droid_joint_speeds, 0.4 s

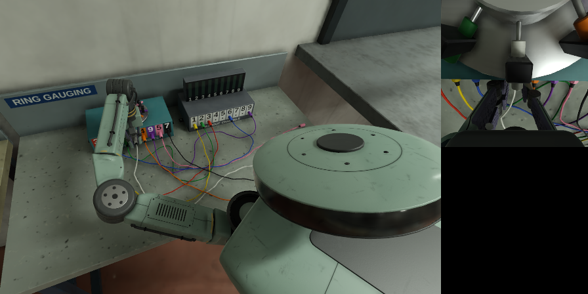R joints -39 105 80 85 -105 -101 -19, 774 -50 57, 1 0 -100, -49 -87 0, 20. Torso joints 583. Base. Camera 168 288 792, 34 -55 -76, -80 -60 8

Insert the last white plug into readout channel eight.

[-0.01, 0.04, 0.01, 0.00, -0.04, 0.01, 0.00, 0.81, 0.001, -0.001, 0.000, 0.002]
